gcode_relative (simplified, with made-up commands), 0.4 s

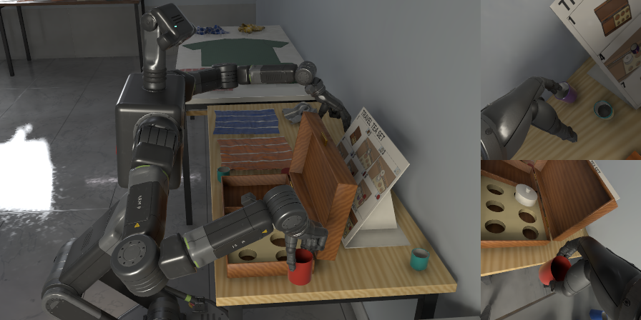R 364 -410 143, 0 0 -100, 64 77 0, 48, tips 15 14 124, 24 76 125, 7 78 125, -10 43 56, -22 42 51. L 609 341 143, -1 0 -100, -98 22 1, 94, tips 15 8 124, 24 -101 126, 6 -102 126, -10 -40 66, -21 -39 59. Base. Camera 169 -1334 870, 6 89 -45, 100 -7 -1

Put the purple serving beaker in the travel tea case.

T1 G91 G1 X0.5 Y-0.3 Z-0.3 A0.0 B0.0 C0.0 S33.6
T2 G91 G1 X67.0 Y-1.3 Z-13.4 A-0.4 B-0.1 C1.7 S95.3
T2 M100 (thumb) -0.1 1.4 -0.3
T2 M100 (index) 0.1 -1.1 0.0
